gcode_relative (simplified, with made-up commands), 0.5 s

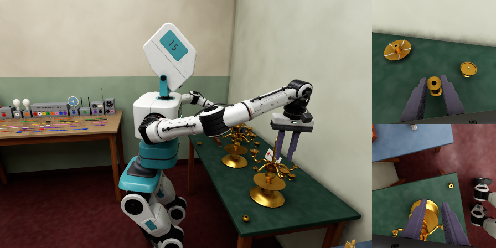R 569 -310 356, 0 8 -100, -99 11 1, 32. L 618 574 83, 56 42 -71, 60 -80 0, 29. Base. Camera 236 -1053 741, -5 94 -34, 100 6 2

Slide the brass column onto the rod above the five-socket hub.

T2 G91 G1 X43.4 Y-56.0 Z91.3 A0.0 B-0.4 C-9.0 S0.1
